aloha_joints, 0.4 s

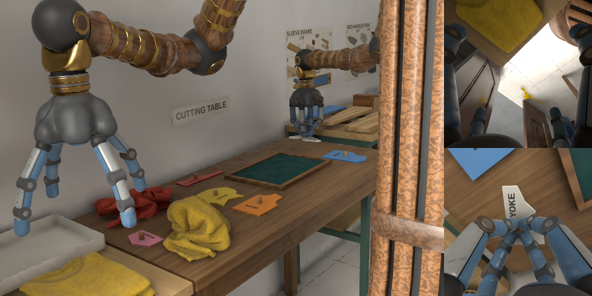R joints 68 38 -56 64 30 -88 -34, 604 -658 73, 0 0 -100, 97 24 0, 8, tips 0 -14 179, 14 0 179, 0 14 179, -14 0 179. L joints -28 50 111 133 -47 -104 -18, 302 515 242, 0 0 -100, 0 -100 0, 195, tips 0 110 179, 110 0 179, 0 -110 179, -110 0 179. Torso joints 524. Base. Camera -351 898 514, 65 -72 -26, -75 -66 -6
[-0.489, 0.873, 1.938, 2.327, -0.827, -1.813, -0.306, 1.00, 0.000, 0.110, 0.179, 0.110, 0.000, 0.179, 0.000, -0.110, 0.179, -0.110, 0.000, 0.179, 1.187, 0.655, -0.979, 1.119, 0.529, -1.528, -0.591, 0.04, 0.000, -0.014, 0.179, 0.014, 0.000, 0.179, 0.000, 0.014, 0.179, -0.014, 0.000, 0.179, 0.524, 0.000, 0.000, 0.000]

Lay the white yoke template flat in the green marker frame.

[-0.489, 0.873, 1.937, 2.327, -0.828, -1.814, -0.307, 1.00, 0.000, 0.110, 0.179, 0.110, 0.000, 0.179, 0.000, -0.110, 0.179, -0.110, 0.000, 0.179, 1.237, 0.620, -1.077, 1.265, 0.538, -1.586, -0.759, 0.00, 0.000, -0.003, 0.173, 0.000, -0.001, 0.170, 0.000, -0.001, 0.170, 0.003, 0.000, 0.170, 0.523, 0.000, 0.000, 0.000]
